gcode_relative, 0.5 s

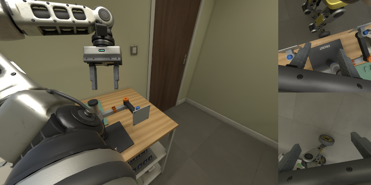R 101 -500 787, 0 0 -100, -87 -50 0, 110. L 160 365 1160, -25 -41 -88, -86 51 0, 59. Base. Head 55 30. Camera 92 74 1295, 50 71 -50, 82 -57 0

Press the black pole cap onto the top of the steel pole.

T2 G91 G1 X1.5 Y-3.3 Z2.2 A0.0 B0.0 C1.7 S58.6
